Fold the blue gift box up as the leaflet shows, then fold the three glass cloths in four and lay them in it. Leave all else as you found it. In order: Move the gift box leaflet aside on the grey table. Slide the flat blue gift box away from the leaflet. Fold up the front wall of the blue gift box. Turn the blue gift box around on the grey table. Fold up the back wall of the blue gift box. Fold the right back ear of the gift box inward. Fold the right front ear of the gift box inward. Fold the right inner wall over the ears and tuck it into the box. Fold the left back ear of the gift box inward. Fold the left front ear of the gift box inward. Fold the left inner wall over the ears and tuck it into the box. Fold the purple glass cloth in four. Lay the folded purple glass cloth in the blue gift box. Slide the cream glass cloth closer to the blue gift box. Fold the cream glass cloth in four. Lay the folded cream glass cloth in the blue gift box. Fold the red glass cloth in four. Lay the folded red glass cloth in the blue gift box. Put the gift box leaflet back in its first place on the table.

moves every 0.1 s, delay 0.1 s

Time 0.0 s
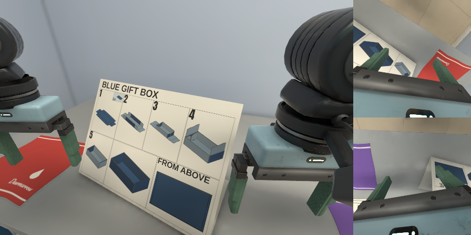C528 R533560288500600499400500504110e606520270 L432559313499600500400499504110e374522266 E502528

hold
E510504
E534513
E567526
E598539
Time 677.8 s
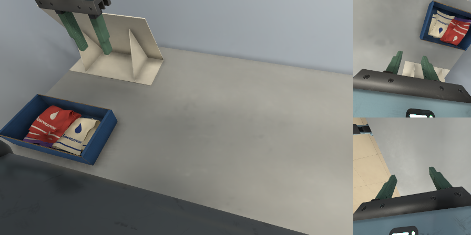C555 R597558282501600501524499597081e635539225 L454553332499600501403499525047e389533308 E514555

R500479500e498479498 L500479500e501481496
R499483499e498482497 L500482500e502484497
R500484499e497483497 L500484500e502484496
R500481500e496480497 L500481500e502480494
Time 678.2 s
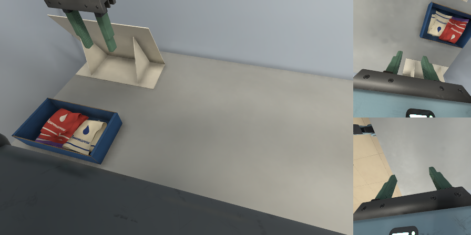C555 R598559286501600501524499597081e635540228 L455555336500600502403500525047e391535310 E514555

R500481501e496478496 L500482500e502479493
R500487501e496481495 L500488500499500501500e502482493
R500493501e496487496 L500494501e502488494
R500498501499500500500e498494498 L500498501499500500500
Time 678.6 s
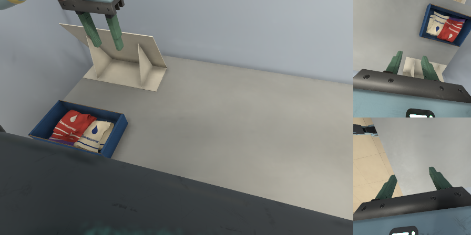C555 R600563294501600501524499597081e635542234 L457559344500600501403499525047e394538315 E514555

R500502500 L500502501
R500501500
hold
hold
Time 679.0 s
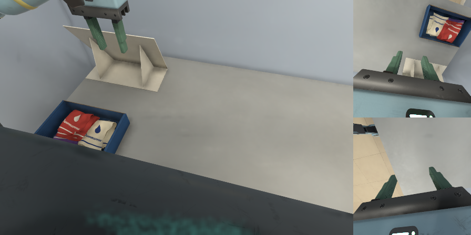C555 R601566296501600499524500597081e635544235 L457562346499600500403499525047e394539316 E514555

hold
L498499505501496499500
L496500510502492498500e495495497
L493501515504489498500e491491494
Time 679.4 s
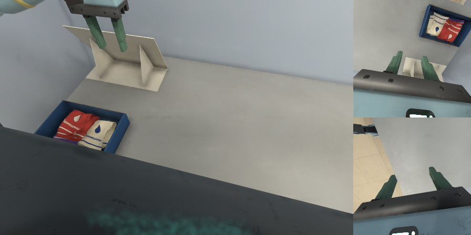C555 R601566296501600500524500597081e635543235 L457561347500600501403500523047e394539316 E514555

L491501519505486497500e490490493
L491501520505485496500e490491493
L491501521505485496500e492496495
L491501521506485497500
